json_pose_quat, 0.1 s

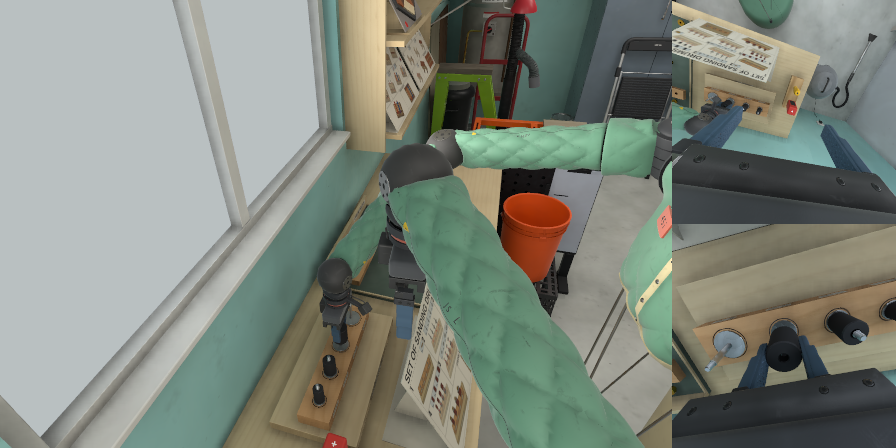R 828 42 131, 0 0 -100, 5 100 0, 40. L 619 318 584, 0 0 -100, 0 100 0, 110. Base. Camera 581 770 1058, 25 -77 -59, -96 -26 -6
{"right": {"position": [0.828, 0.042, 0.131], "rotation": [0.001, 0.027, 1.000, 0.001], "gripper": 0.040}, "left": {"position": [0.619, 0.318, 0.584], "rotation": [0.001, 0.000, -1.000, 0.000], "gripper": 0.110}, "base": [0.000, 0.000, 0.000]}

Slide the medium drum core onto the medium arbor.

{"right": {"position": [0.828, 0.042, 0.125], "gripper": 0.031}}
